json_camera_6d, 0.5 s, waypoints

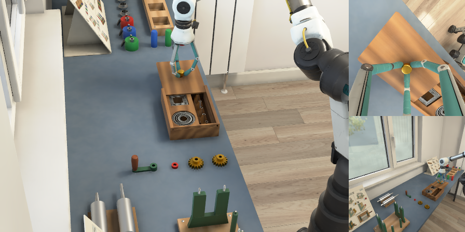R 25 -162 2081, -3 78 63, 41 58 -70, 20, tips 0 -17 198, 14 8 198, -14 9 199. Base. Camera 1287, 3 -76 -64
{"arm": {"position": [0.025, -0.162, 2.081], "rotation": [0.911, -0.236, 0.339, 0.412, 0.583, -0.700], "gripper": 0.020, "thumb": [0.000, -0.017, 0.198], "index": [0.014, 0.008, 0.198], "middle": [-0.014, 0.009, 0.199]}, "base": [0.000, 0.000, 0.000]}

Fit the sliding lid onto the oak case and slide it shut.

{"arm": {"position": [0.044, -0.086, 1.988], "rotation": [0.911, -0.236, 0.339, 0.412, 0.583, -0.700], "gripper": 0.006, "thumb": [0.000, -0.004, 0.194], "index": [-0.004, -0.001, 0.191], "middle": [0.004, -0.004, 0.191]}, "base": [0.000, 0.000, 0.000]}
